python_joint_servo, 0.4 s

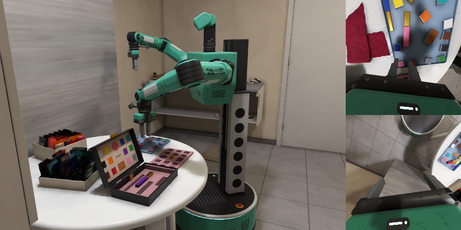R joints 139 63 -117 114 -64 98 -132, 468 -339 1107, 0 0 -100, 0 100 0, 110. L joints 99 50 -118 118 -95 69 10, 491 229 806, 0 0 -100, -85 -53 0, 28. Torso joints 555. Base. Camera 666 1563 1258, -23 -94 -25, -97 24 -1
right.servo_j([2.432, 1.099, -2.046, 1.996, -1.112, 1.704, -2.305])
right.gripper.move(0.110)
left.servo_j([1.730, 0.864, -2.051, 2.068, -1.659, 1.206, 0.179])
left.gripper.move(0.028)
torso.move(0.555)
base.move(0.000, 0.000, 0.000)

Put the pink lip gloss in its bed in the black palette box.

right.servo_j([2.432, 1.100, -2.046, 1.999, -1.112, 1.703, -2.304])
left.servo_j([1.672, 0.684, -1.995, 1.925, -1.631, 1.206, 0.378])
